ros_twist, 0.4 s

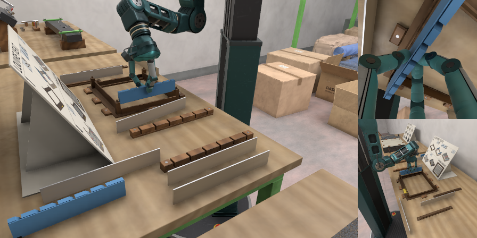R 211 213 70, -2 0 -100, 56 -83 -1, 5, tips 0 -20 152, 6 3 152, -6 3 148. Base. Camera 111 1056 399, -1 -88 -47, -100 0 1

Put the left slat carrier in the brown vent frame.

twist: {linear: {x: -0.003, y: 0.000, z: -0.017}, angular: {x: 0.01, y: -0.03, z: 0.00}}
gripper: {position: 0.018}
thumb: {thumb_x: 0.000, thumb_y: 0.000, thumb_z: 0.000}
index: {index_x: 0.003, index_y: 0.000, index_z: 0.003}
middle: {middle_x: 0.000, middle_y: -0.003, middle_z: -0.001}
cmd_vel: {linear: {x: 0.000, y: 0.000}, angular: {z: 0.000}}
